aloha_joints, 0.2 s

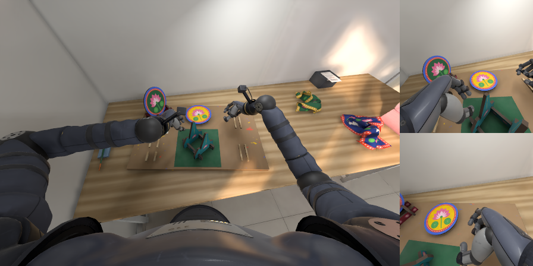R joints 30 28 -25 97 47 -69 55, 590 -124 106, -7 66 -75, 96 -16 -23, 27, tips 16 18 107, 16 75 108, 6 44 74, -10 40 66, -22 39 60. L joints 64 45 -83 130 22 -78 114, 488 77 158, 20 -43 -88, -95 -31 -7, 22, tips 15 -29 124, 24 -66 126, 6 -65 125, -10 -40 66, -21 -39 59. Torso joints 715. Camera 122 -1 616, 58 0 -82, 0 -100 0
[1.108, 0.793, -1.447, 2.275, 0.377, -1.359, 1.994, 0.23, 0.015, -0.029, 0.124, 0.024, -0.066, 0.126, 0.006, -0.065, 0.125, -0.010, -0.040, 0.066, -0.021, -0.039, 0.059, 0.516, 0.486, -0.439, 1.693, 0.819, -1.212, 0.961, 0.28, 0.016, 0.018, 0.107, 0.016, 0.075, 0.108, 0.006, 0.044, 0.074, -0.010, 0.040, 0.066, -0.022, 0.039, 0.060, 0.715]

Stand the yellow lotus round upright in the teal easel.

[1.187, 0.796, -1.491, 2.155, 0.545, -1.192, 1.681, 0.23, 0.015, -0.029, 0.124, 0.024, -0.066, 0.126, 0.006, -0.065, 0.125, -0.010, -0.040, 0.066, -0.021, -0.039, 0.060, 0.648, 0.366, -0.530, 1.530, 0.669, -1.274, 1.045, 0.28, 0.016, 0.018, 0.107, 0.016, 0.075, 0.108, 0.006, 0.044, 0.074, -0.010, 0.040, 0.066, -0.022, 0.040, 0.059, 0.715]
